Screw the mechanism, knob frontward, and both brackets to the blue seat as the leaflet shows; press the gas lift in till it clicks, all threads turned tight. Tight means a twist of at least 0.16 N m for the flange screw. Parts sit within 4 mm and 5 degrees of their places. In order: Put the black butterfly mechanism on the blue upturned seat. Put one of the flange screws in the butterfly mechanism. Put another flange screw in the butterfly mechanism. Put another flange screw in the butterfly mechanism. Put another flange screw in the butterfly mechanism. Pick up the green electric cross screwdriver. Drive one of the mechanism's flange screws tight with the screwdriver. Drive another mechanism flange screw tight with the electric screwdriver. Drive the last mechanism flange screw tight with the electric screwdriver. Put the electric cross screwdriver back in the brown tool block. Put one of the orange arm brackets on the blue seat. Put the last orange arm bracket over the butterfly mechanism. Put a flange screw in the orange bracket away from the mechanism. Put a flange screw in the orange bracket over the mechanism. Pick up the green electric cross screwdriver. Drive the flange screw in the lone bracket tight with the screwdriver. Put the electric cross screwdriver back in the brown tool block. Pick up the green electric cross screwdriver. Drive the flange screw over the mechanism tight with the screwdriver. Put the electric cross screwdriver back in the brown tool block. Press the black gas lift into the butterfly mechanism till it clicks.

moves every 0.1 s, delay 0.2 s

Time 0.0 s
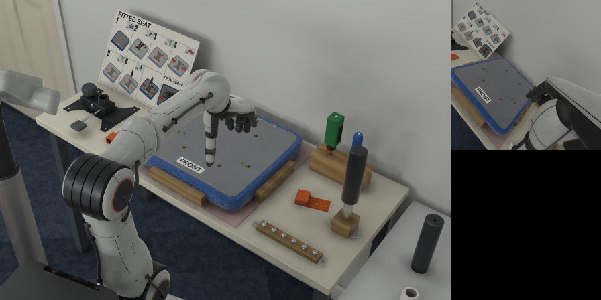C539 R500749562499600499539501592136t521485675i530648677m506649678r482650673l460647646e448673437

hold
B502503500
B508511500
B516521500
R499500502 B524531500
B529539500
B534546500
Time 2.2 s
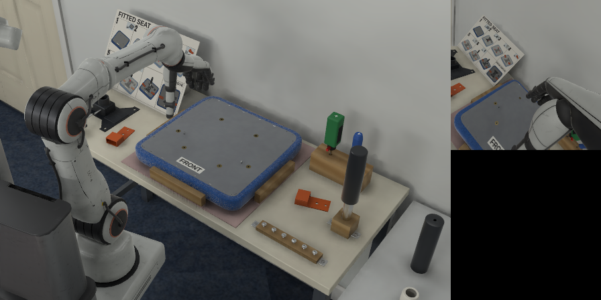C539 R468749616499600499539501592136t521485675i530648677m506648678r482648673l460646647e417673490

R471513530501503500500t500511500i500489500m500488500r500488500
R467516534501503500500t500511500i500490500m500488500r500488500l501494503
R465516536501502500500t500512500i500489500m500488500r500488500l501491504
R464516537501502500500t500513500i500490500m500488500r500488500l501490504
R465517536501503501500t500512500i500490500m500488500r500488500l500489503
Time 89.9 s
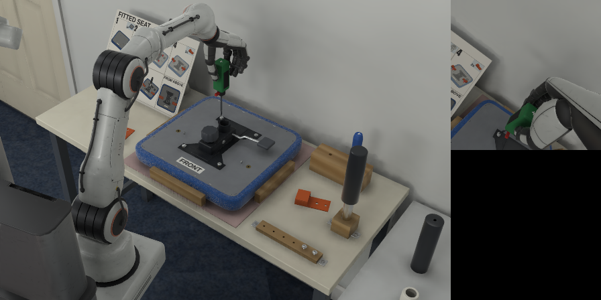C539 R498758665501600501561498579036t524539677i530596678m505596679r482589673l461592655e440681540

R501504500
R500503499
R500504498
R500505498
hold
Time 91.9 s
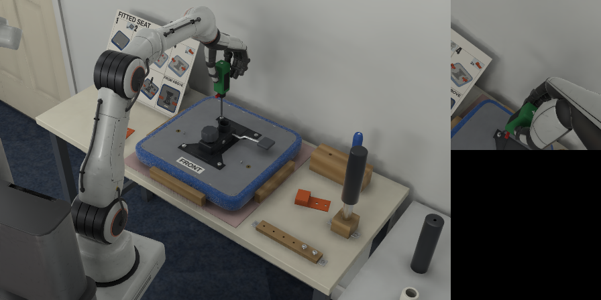C539 R498760666501600501561498579035t525539676i530596678m506596678r482589673l461592655e440681541

hold
hold
hold
hold
hold
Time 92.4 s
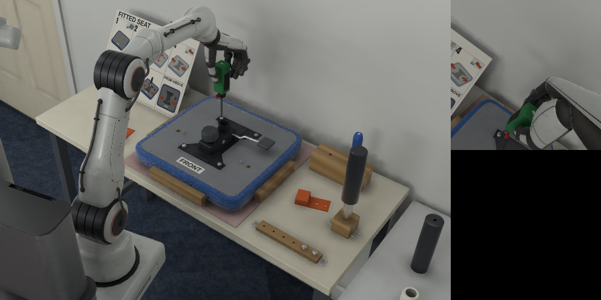C539 R498760666501600501561498579035t525539676i530596678m506596678r482589673l461592655e440681541

R500505498
hold
hold
hold
hold
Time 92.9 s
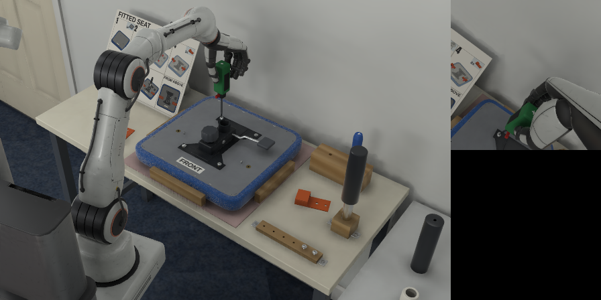C539 R498761666501600501561498579035t525539676i530596678m506596678r482589673l461592655e440681541

hold
R499505499
hold
hold
R500505498
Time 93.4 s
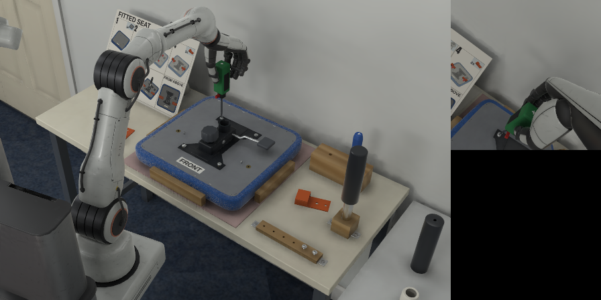C539 R498761666501600501561498579035t525539676i530596678m506596678r482589673l461592655e440681541

hold
hold
hold
hold
hold
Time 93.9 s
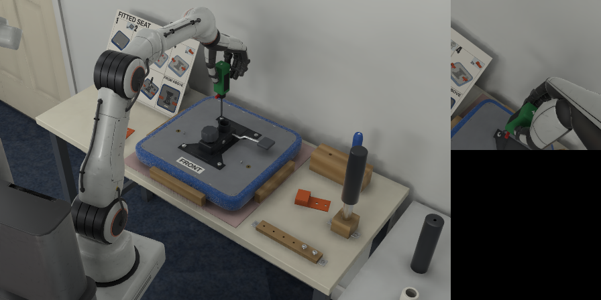C539 R498761666501600501561498579035t525539676i530596678m506596678r482589673l461592655e440681541

hold
hold
hold
hold
hold
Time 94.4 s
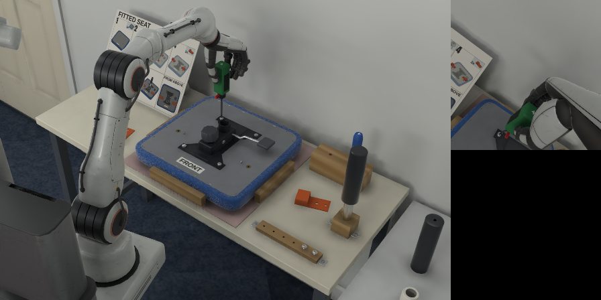C539 R498761666501600501561498579035t525539676i530596678m506596678r482589673l461592655e440681541

hold
hold
hold
hold
hold
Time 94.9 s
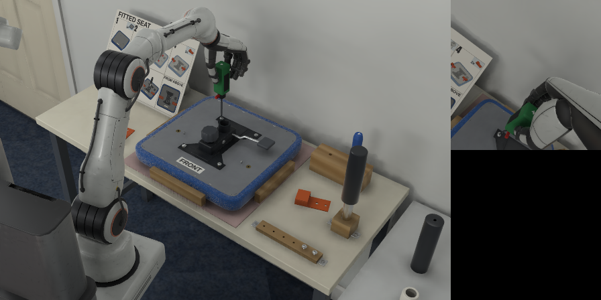C539 R498761666501600501561498579035t525539676i530596678m506596678r482589673l461592655e440681541

hold
hold
hold
hold
hold
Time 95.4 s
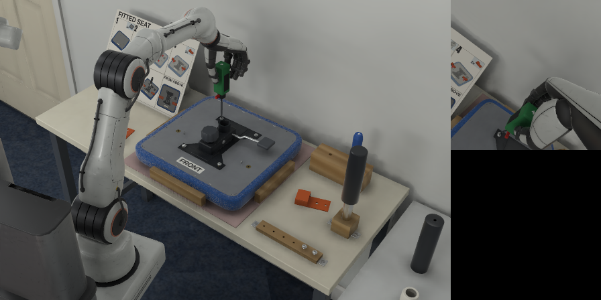C539 R498761666501600501561498579035t525539676i530596678m506596678r482589673l461592655e440681541

hold
hold
hold
hold
hold
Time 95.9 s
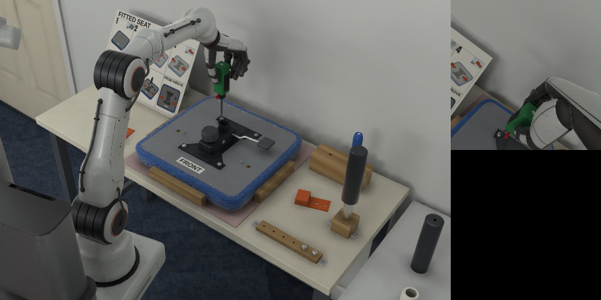C539 R498761666501600501561498579035t525539676i530596678m506596678r482589673l461592655e440681541

hold
hold
hold
hold
R500503498
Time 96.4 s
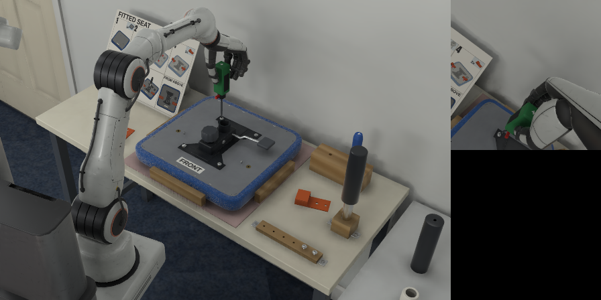C539 R498761666501600501561498579035t525539676i530596678m506596678r482589673l461592655e440681541

hold
hold
hold
Rt504532490i499479494
hold
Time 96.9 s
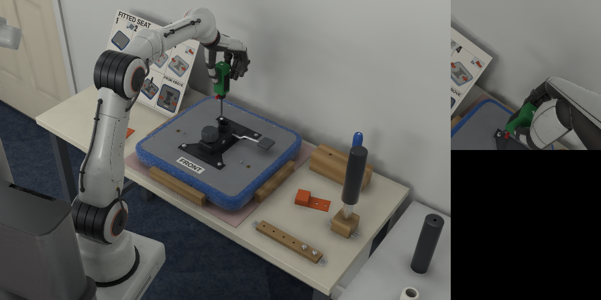C539 R498761666501600501561498579036t524539676i530596678m506596678r482589673l461592655e440681541

hold
hold
hold
hold
hold
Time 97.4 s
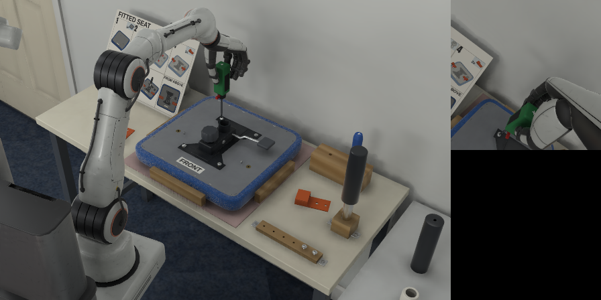C539 R498761666501600501560498580036t522539676i530596678m506597678r482589673l461592655e440681541

Rt509532490m500486495
hold
hold
hold
Rt511533490
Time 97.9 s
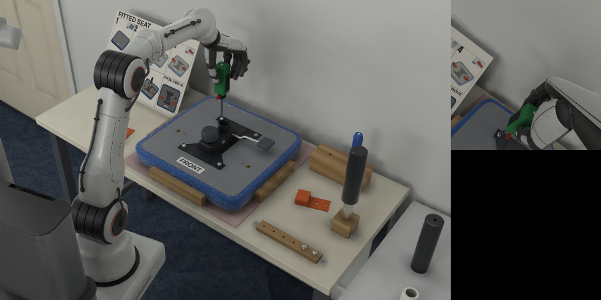C539 R498761666501600501560498580036t521539676i530595678m506597678r482589673l461592655e440681541

hold
hold
R500499498500501500500t512533489
R500496498500498500500
R500494498500492500500
R500492499500488500500
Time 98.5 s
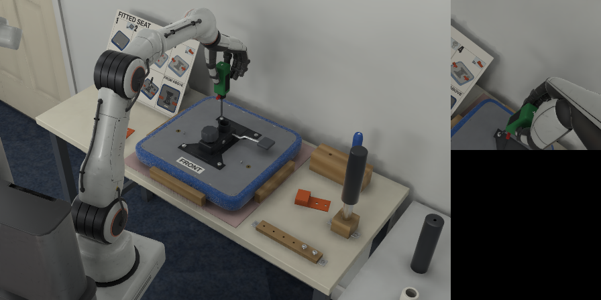C539 R498761666501600501558499582036t524539676i530595678m506596678r482589673l461592655e440681541

R500491499501489500500
R500491499501493500500
R500494498500495500500t501533489i499478493m500492496
R500500499500495500500
Rt499533490
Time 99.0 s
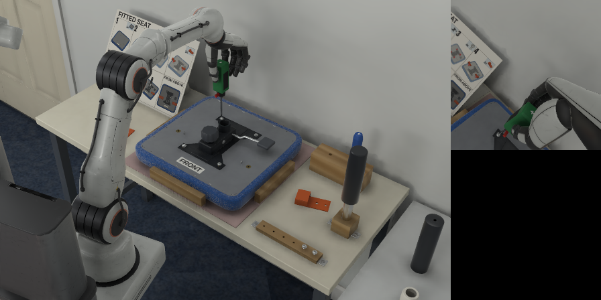C539 R498759665501600501543498590035t531539676i529596678m505593677r482589673l461592655e442681540

R500498499
hold
Rt499532490m501491497
R499497498
R496492494500501501500
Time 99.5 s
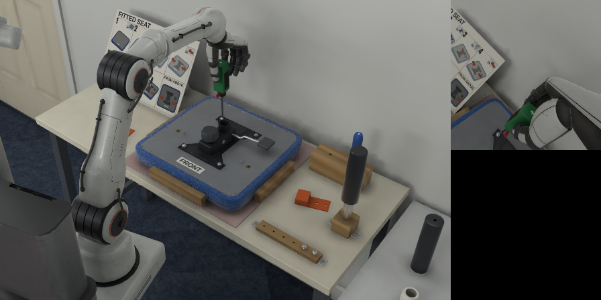C539 R498759666501600501540498592035t530539677i529596678m505593677r482589673l461592655e442681540

R491488488500502501500t499532489
R482489476500504501500
R473494464500506501500
R468496458500507501500
R467497456500507501500t499532489
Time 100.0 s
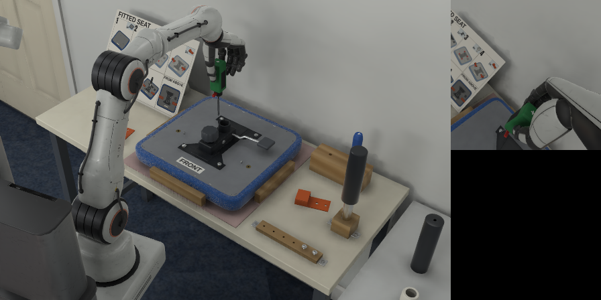C539 R491756656500600502545499589035t528539677i529596678m505594678r482589673l461592655e436676530

R466498456499507501500
R466498455499508502500
R469497459499507502500
R472498463498506502500t498532489
R481504475498504501500
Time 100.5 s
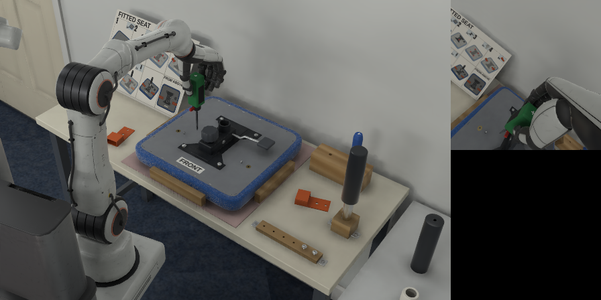C539 R474755633499600504558498582035t527539677i529596678m505594678r482589673l461592655e424672504

R490509486498502501500
R497507495
hold
hold
hold
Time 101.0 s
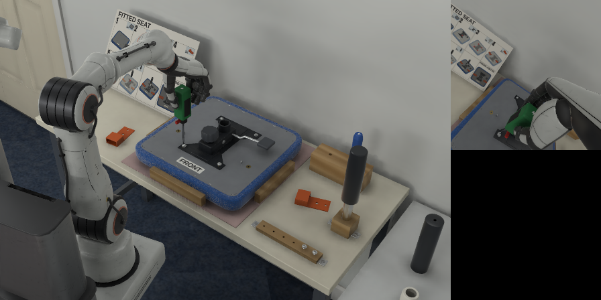C539 R468758625498600502561499579035t525539677i529596678m505595678r482589673l461592655e422672498

R500500501498500499500
R500502503
R500504502499500499500
R500505500
R500505499
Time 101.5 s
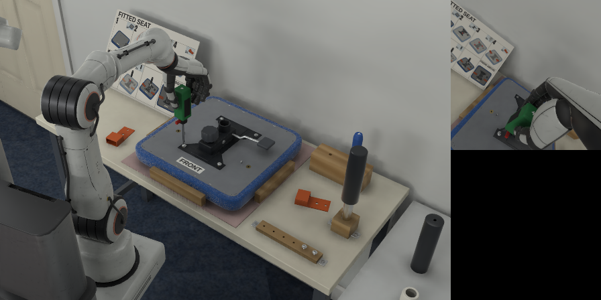C539 R468759626499600500561501579035t525539677i529596678m505595678r482589673l461592655e423672500

R500505499
R500505498
R500505498
hold
hold
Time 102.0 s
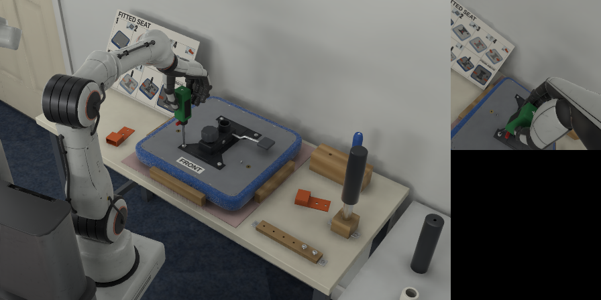C539 R468760626500600500561500579035t524539676i529596678m505595678r482589673l461592655e423672500

hold
hold
hold
R500505499
hold
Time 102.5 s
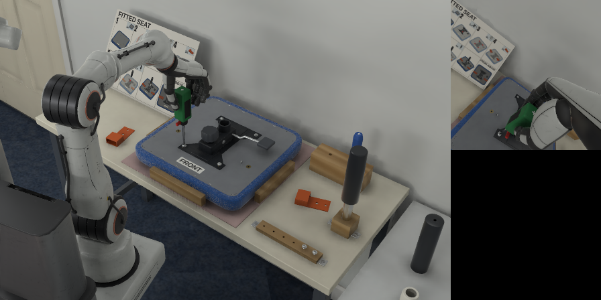C539 R468760626500600500561500579035t524539676i529596678m505595678r482589673l461592655e423672500

hold
hold
R500505498
hold
hold
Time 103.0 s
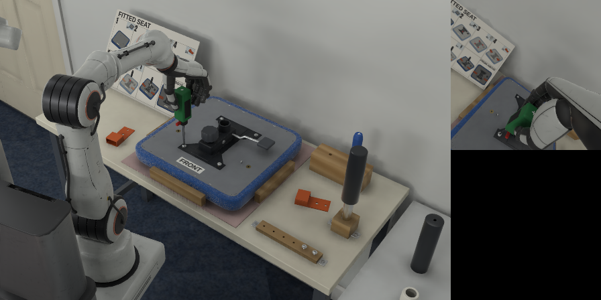C539 R468760626500600500561500579035t524539676i529596678m505595678r482589673l461592655e423672500

hold
hold
hold
R500505499
hold
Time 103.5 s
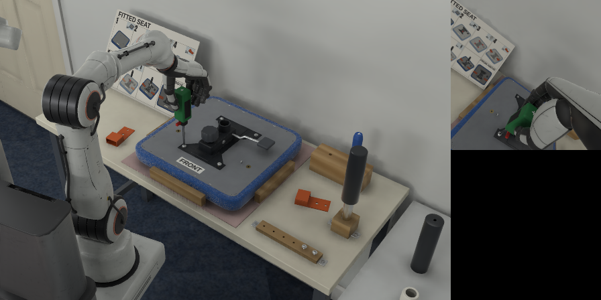C539 R468760626500600500561500579036t524539676i529596678m505595678r482589673l461592655e423672500

hold
hold
R501505498
hold
hold
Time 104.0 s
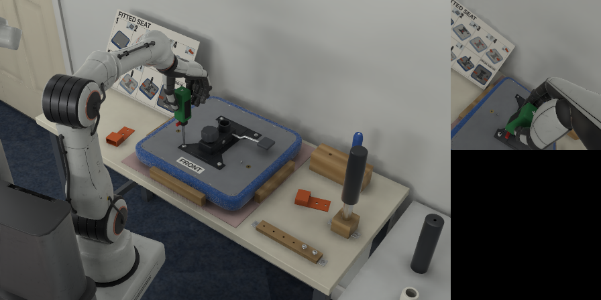C539 R468760626500600500561500579035t524539676i529596678m505595678r482589673l461592655e423672500

hold
hold
hold
R500505499
hold
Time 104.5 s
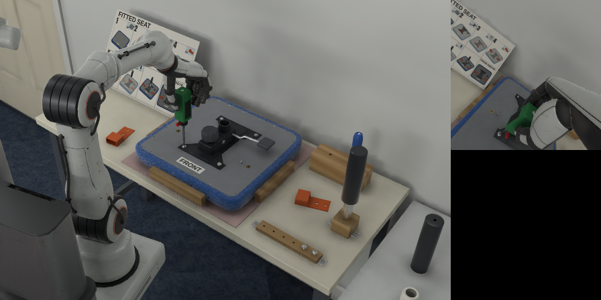C539 R468760626499600500561500579036t524539676i529596678m505595678r482589673l461592655e423672500

hold
R500505498
hold
hold
hold
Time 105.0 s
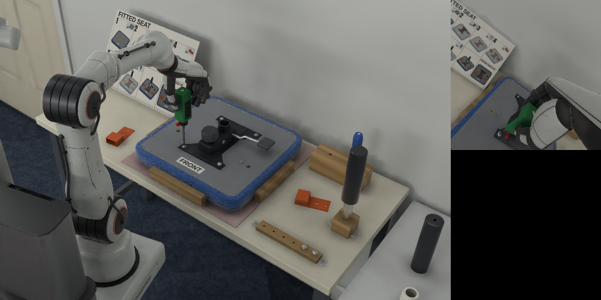C539 R468760626499600500561500579036t524539676i529596678m505595678r482589673l461592655e423672500

R500505499
hold
hold
hold
R500505498t502532490i500479494m501488496
